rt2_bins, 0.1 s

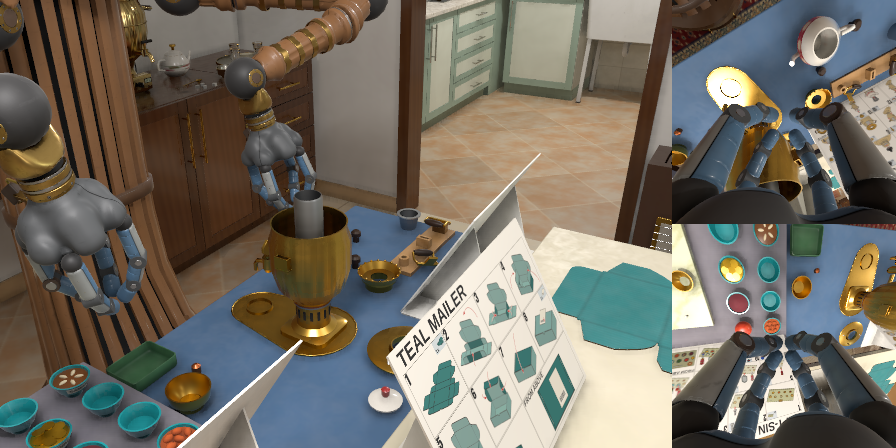R 632 -465 1041, 0 26 -97, 71 68 18, 13, tips 0 -16 179, 16 0 179, 0 16 179, -16 0 179. L 506 96 930, 22 16 -96, -33 94 8, 29, tips 0 24 179, 24 0 179, 0 -25 179, -24 -1 178. Base. Camera 1297 -897 1504, -50 74 -45, 83 55 -2

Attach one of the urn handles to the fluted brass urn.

0 128 128 128 128 128 128 238 128 128 128 128 128 128 128 128 128 128 128 128 136 144 121 135 130 117 216 128 128 128 128 128 128 128 128 128 128 128 128 128 128 128
